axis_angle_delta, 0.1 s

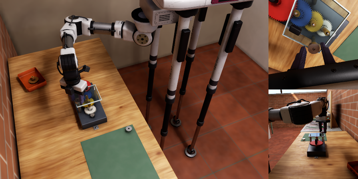R 629 219 982, 1 1 -100, -77 63 0, 38. Base. Camera 592 1016 1850, -20 -66 -73, -96 28 1

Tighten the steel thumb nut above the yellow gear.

position: 0.0 0.0 0.0; rotation: -0.38 -0.33 -0.86 0.1; gripper: 0.0
